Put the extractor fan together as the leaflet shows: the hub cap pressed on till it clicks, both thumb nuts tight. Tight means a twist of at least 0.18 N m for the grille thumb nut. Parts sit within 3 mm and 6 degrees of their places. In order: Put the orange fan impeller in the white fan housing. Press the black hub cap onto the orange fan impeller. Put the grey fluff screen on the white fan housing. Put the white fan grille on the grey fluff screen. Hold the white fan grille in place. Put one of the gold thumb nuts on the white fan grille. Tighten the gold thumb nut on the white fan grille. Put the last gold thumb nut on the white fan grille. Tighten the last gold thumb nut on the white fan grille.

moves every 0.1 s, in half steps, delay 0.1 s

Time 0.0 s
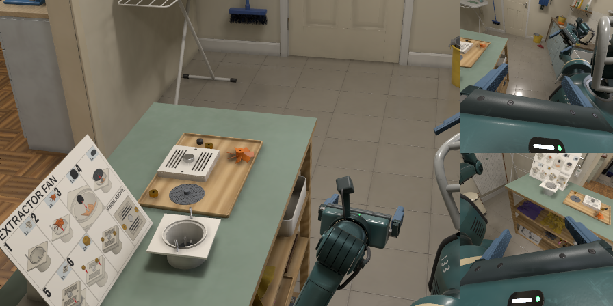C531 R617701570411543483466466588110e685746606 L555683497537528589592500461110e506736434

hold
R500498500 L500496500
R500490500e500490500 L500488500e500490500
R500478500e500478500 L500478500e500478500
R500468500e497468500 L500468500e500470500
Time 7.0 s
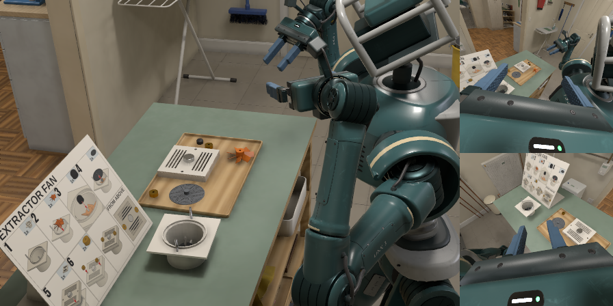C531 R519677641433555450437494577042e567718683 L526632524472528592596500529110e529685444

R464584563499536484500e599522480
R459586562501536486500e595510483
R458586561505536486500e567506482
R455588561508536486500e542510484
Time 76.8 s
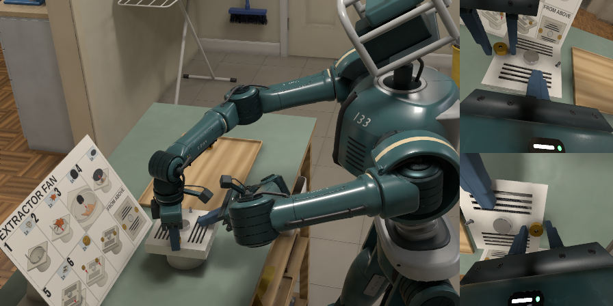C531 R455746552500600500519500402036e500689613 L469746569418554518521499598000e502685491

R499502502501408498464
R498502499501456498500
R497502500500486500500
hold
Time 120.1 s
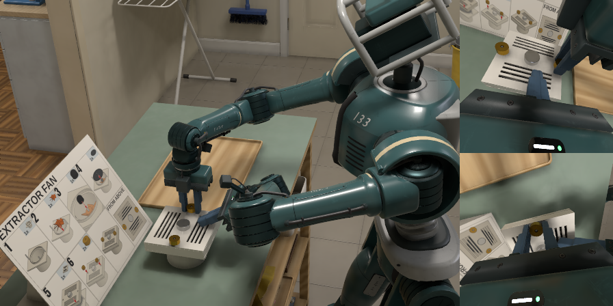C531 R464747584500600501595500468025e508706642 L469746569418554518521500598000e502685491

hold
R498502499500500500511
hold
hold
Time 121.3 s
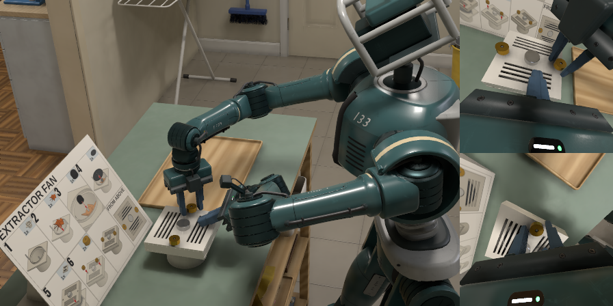C531 R464747584500600500585500553036e508702643 L469746569418554518521500598000e502685491

R497502500501388498500
R497502500500386497500
R497502500498386499500
R497502500498386499500
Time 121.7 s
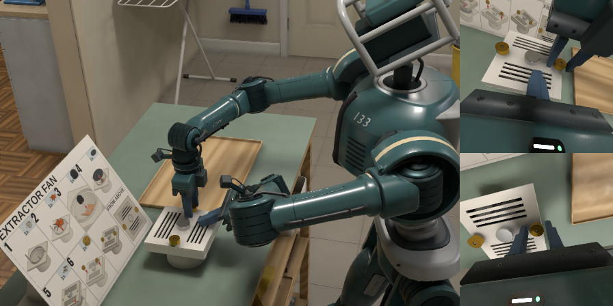C531 R464747584500600501517499599036e507699644 L469746569418554518521499598000e502685491

R498500499500388497500
R497502500500388497500
R497502500500388497500
R497502500498386499500
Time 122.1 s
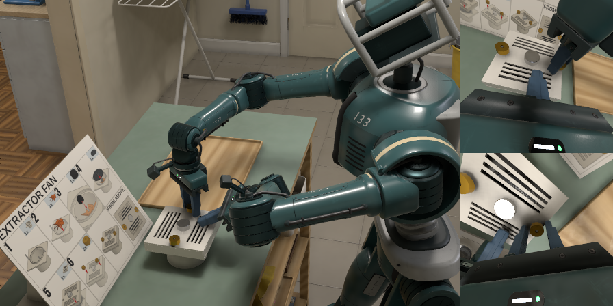C531 R463747584500600501437499578036e506696645 L469746569418554518521499598000e502685491

R498502499498388499500
R499502502500386497500
R497500500500386497500
R497502500500386497500
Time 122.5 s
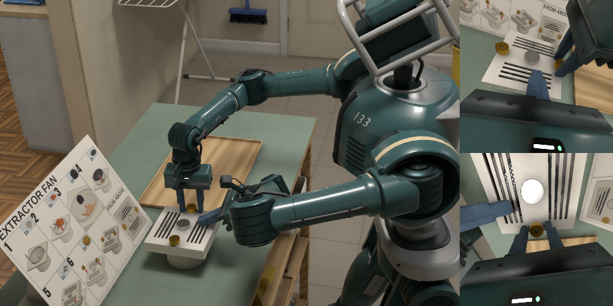C531 R464747584500600501400500505036e506693646 L469746569418554518521500598000e502685491

R497502500498386499500
R497502500498386499500
R499502502501388498500
R500502500501386498500
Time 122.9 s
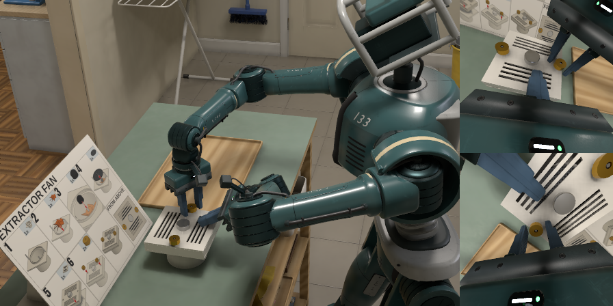C531 R463747584500600500430500429036e505691646 L469746569418554518521500598000e502685491

R498502499500384497500
R497500500500388497500
R497502500500386497500
R497502500500394497464
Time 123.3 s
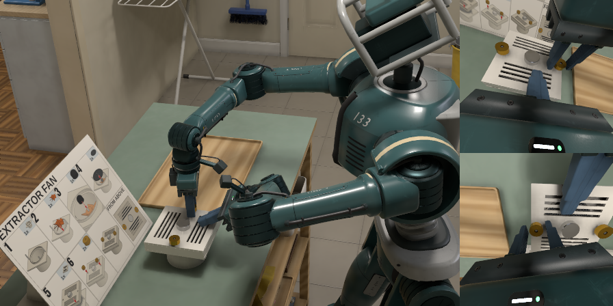C531 R464747584500600501508501400036e505689646 L469746569418554518521500598000e502685491

R497502500498434499500
R498502499500476500500
hold
R497502500500508500500
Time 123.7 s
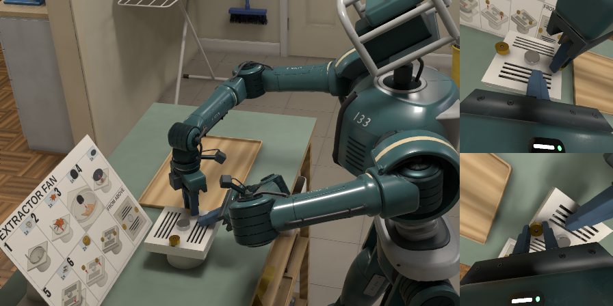C531 R463747584500600501547501412025e505688646 L469746569418554518521500598000e502685491

R497502500500548500500
R497502500502588501500
R498502499502608501500
R498502499502612501500
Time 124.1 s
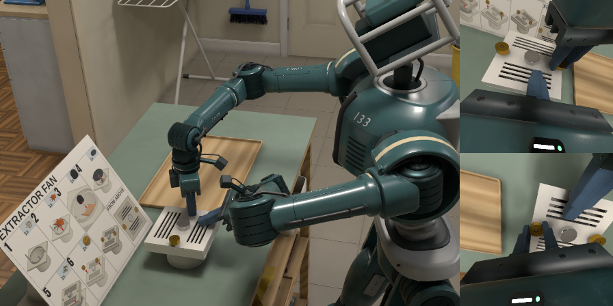C531 R463747584500600501505501400025e505689646 L469746569418554518521500598000e502685491

R498502499500612503500
R498502499500614503500
R498502499502612501500
R498502499500612500500
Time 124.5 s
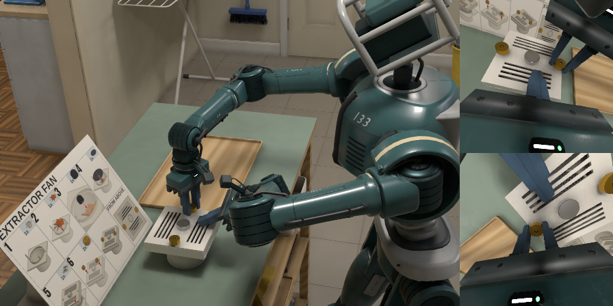C531 R463747584499600501429500430025e505691646 L469746569418554518521500598000e502685491

R498502499500612500500
R498502499500614503500
R498502499500612503500
R498500499499610502500
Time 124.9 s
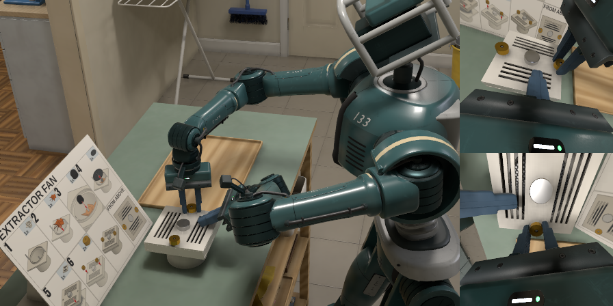C531 R464747584499600501400499506024e505693646 L469746569418554518521500598000e502685491

R497500500500612500500
R497500500502612501500
R497500500502612501500
R497500500500612503500
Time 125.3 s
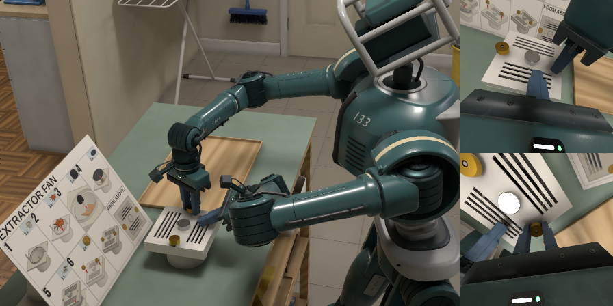C531 R464747584500600500437500578023e506695645 L469746569418554518521500598000e502685491

R498500499500612503500
R498500499502612501500
R498500499502614501500e503520492
R498500499503612502500
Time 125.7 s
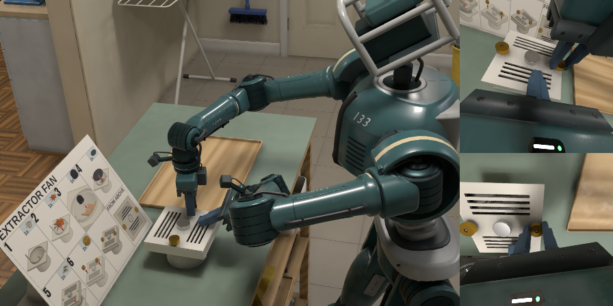C531 R464747584500600500515500599023e507697645 L469746569418554518521500598000e502685491

R497500498502614501500
R497500498502614501500
R497500498502612501500
R497500498500606503500
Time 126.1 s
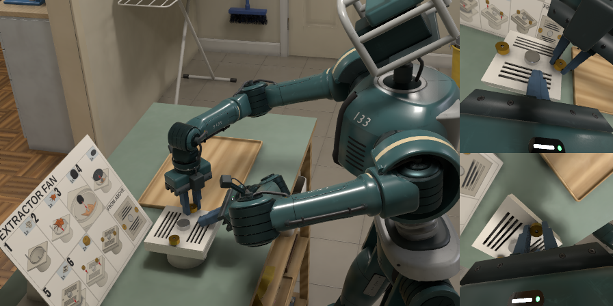C531 R464747584500600501583500556023e507701644 L469746569418554518521500598000e502685491

R497500498500570503500
hold
R495500496500506500500
hold
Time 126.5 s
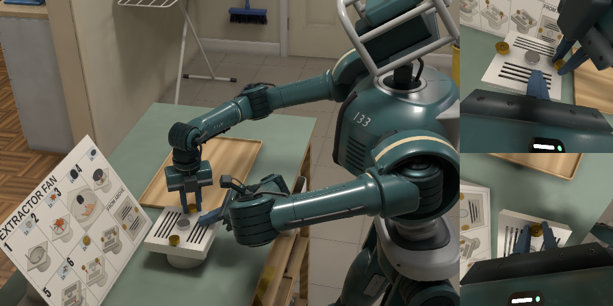C531 R464747585500600501598500519023e508704643 L469746569418554518521500598000e502685491

hold
R497500498500540500500
R497500498499572502500
R497500498499556502500
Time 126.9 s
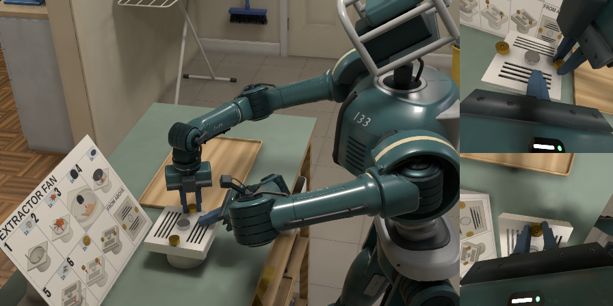C531 R464747585500600501600500500023e508704643 L469746569418554518521500598000e502685491

hold
R497500498500506500500
hold
R497500498500502500527
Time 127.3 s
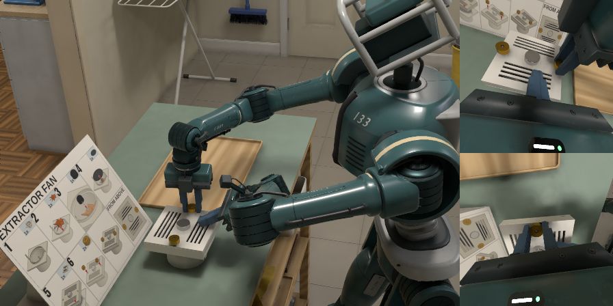C531 R464747585500600501599500484023e508705643 L469746569418554518521500598000e502685491

hold
hold
hold
hold
